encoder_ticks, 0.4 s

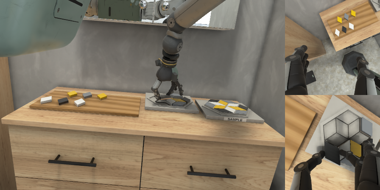R joints 101 47 -128 90 -46 -5 -166, 632 -335 65, 31 1 -95, 47 -87 14, 36, tips 0 -29 145, 23 84 142, 0 25 146, -23 83 142. L joints -53 107 85 144 -84 10 -138, 426 264 334, 41 -13 -90, -51 -85 -11, 126, tips 0 76 145, 23 -74 147, 0 -74 147, -23 -74 147. Torso joints 817. Base. Camera -208 -209 315, 96 -4 -29, -2 -100 7
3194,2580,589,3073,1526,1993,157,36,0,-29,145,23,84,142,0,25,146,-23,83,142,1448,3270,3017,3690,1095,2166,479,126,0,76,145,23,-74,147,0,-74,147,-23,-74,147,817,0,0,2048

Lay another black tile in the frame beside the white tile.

3189,2583,589,3076,1534,1986,155,21,0,-24,144,23,88,140,0,19,145,-23,88,140,1448,3270,3017,3690,1095,2166,479,126,0,76,145,23,-74,147,0,-74,147,-23,-74,147,817,0,0,2048
